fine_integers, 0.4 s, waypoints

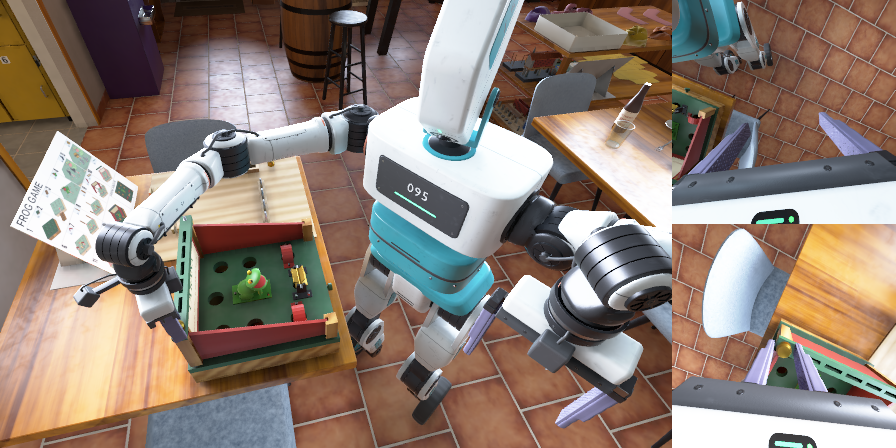R 603 -218 243, -1 0 -100, -26 -96 0, 37. L 319 304 419, 0 0 -100, 0 100 0, 128. Base. Camera 647 256 939, -50 -47 -73, -70 71 2
60267,-21808,24334,31116,-4160,-97,3672,31908,30387,41867,7,31410,-1,12800,0,0,0

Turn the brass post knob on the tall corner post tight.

60248,-21836,24333,30085,9117,-88,3672,31909,30390,41867,7,31410,-1,12800,0,3,2
